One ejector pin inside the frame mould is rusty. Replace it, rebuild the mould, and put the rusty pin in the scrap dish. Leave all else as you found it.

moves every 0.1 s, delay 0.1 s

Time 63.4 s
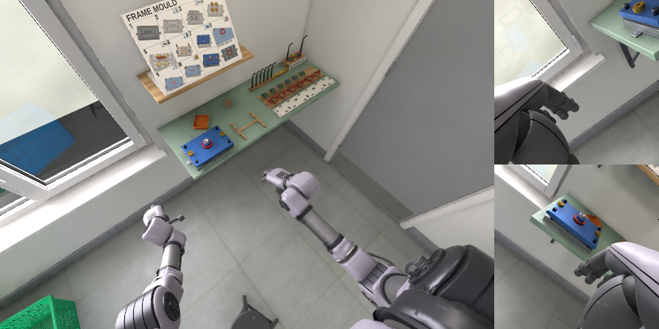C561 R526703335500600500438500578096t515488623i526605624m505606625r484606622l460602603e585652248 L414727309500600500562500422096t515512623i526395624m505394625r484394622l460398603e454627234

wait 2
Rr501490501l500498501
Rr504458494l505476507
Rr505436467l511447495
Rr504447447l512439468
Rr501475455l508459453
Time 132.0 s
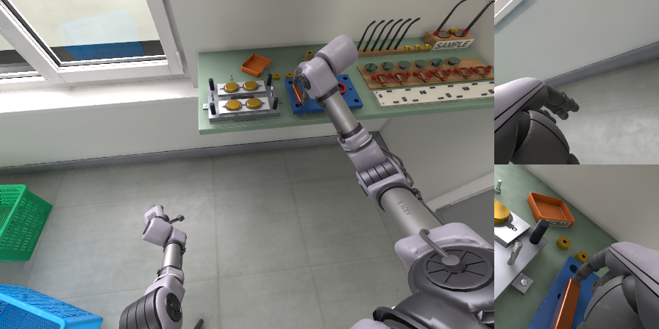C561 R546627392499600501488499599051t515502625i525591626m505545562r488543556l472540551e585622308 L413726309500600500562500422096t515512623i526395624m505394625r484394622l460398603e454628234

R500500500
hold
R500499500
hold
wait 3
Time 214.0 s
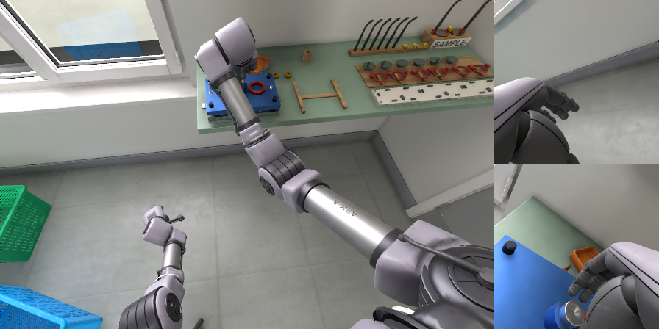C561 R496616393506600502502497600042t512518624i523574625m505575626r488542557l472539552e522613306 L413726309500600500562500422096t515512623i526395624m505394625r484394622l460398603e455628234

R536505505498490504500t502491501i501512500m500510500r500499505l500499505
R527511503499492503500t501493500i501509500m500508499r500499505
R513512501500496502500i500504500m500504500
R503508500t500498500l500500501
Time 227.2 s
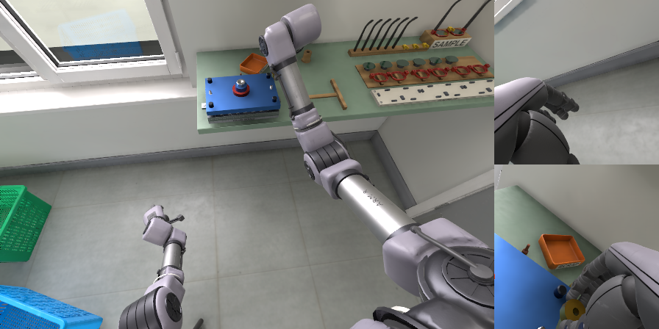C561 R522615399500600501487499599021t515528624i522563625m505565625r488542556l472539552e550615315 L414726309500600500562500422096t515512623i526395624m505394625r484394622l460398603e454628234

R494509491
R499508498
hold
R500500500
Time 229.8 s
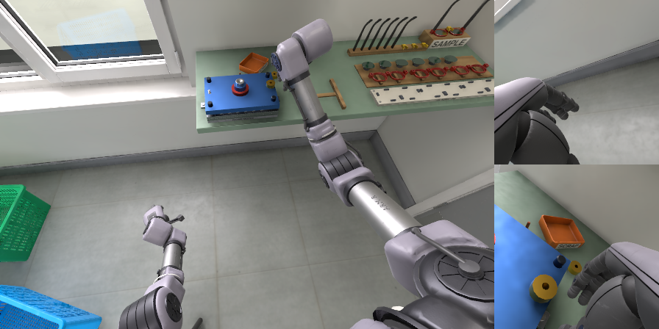C561 R530621397500600500487500599032t515523624i523570625m505570625r488541559l473539553e558620313 L414727309500600500562500422096t515512623i526395624m505394625r484394622l460398603e454627234

R452500500r500500505l500499504
R456501486t508505500l500499503
R465500479t514515500
R493499478r500500501
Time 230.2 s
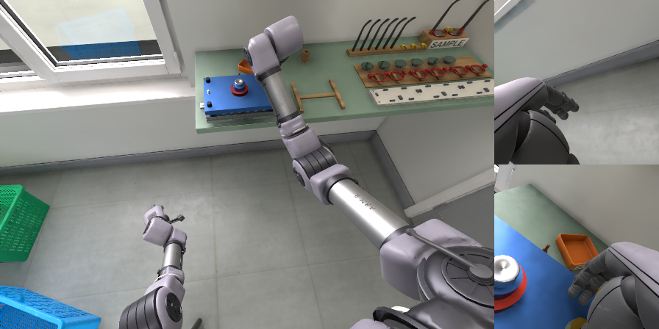C561 R513621398500600499487501599039t511517625i523571625m505571625r489540565l473538559e541618312 L414727309500600500562500422096t515512623i526395624m505394625r484394622l460398603e454628234

R522500479t501501500
R543501488
R549500499
R548501512t499499500
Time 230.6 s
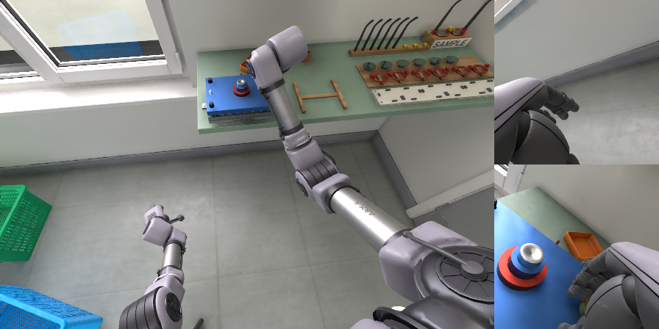C561 R517621390499600501486499599038t516524624i523571625m505582627r489540566l473537559e548624309 L414727309500600500562500422096t515512623i526395624m505394625r484394622l460398603e455628234

R537502518i499491499m500486497
R507502520i499493499m500497499
R478500521i500499500
R456499513m500502501
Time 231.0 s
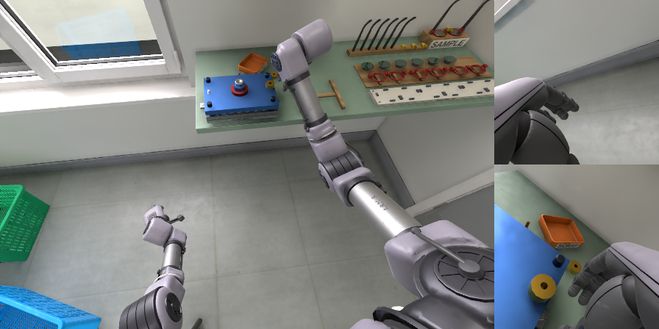C561 R530621397500600499487501599032t515523624i523571625m505569625r489540566l473537559e558621313 L414727309500600500562500422096t515512623i526395624m505394625r484394622l460398603e454627234

R451499501
R457500487t507506500
R468500480t511516500
R495499478t503506500
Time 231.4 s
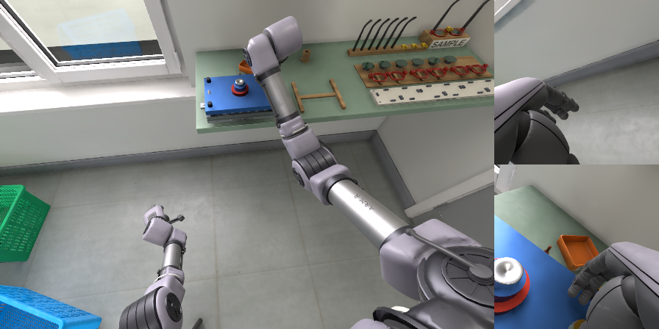C561 R512621397500600500487501599038t513518625i523571625m505571625r489540566l473537559e541618312 L414727309500600500562500422096t515512623i526395624m505394625r484394622l460398603e454628234

R522500480t500501500
R543501489
R550501499
R548502511m500488498
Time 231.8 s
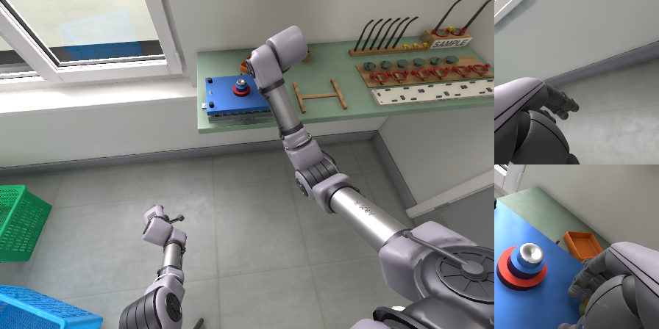C561 R517621390499600501486499599038t515524624i523571625m505582627r489540566l473537559e548624309 L414727309500600500562500422096t515512623i526395624m505394625r484394622l460398603e455628234

R537502518i499490499m500486497
R507501521i499493499m500497499
R477500522i500499500
R455499513m500502500
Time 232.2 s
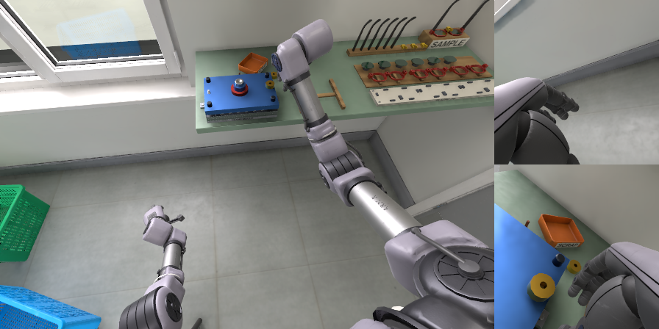C561 R530621397500600500487500599032t515523624i523570625m505569625r489540566l473537559e558621313 L414727309500600500562500422096t515512623i526395624m505394625r484394622l460398603e454627234

R451499501
R456500487t507504500
R466500480t512515500
R493499478
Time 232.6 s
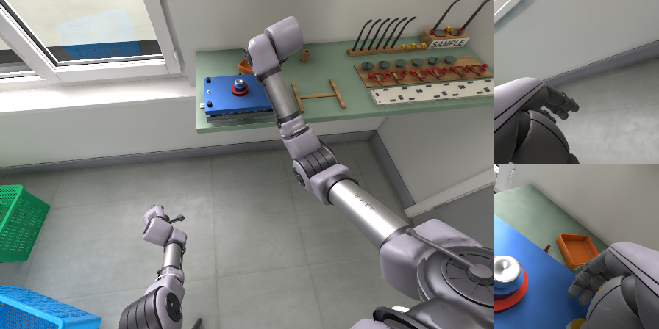C561 R513621398500600499487501599038t512518625i523571625m505571625r489540566l473537559e541618312 L414727309500600500562500422096t515512623i526395624m505394625r484394622l460398603e454628234

R522500479t501502500
R543501488t499499500
R549501500
R548502512m500489498
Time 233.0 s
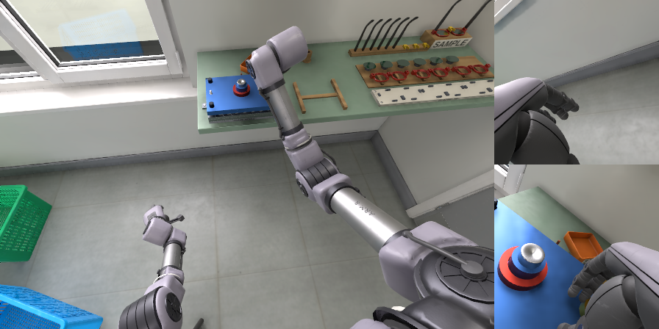C561 R517621390499600501486499599037t516524624i523571625m505581627r489540566l473537559e548624309 L414727309500600500562500422096t515512623i526395624m505394625r484394622l460398603e455628234

R537503518i499491499m500486498
R507502521i499493499m500497500
R477499521i500498499
R456499513m500502500
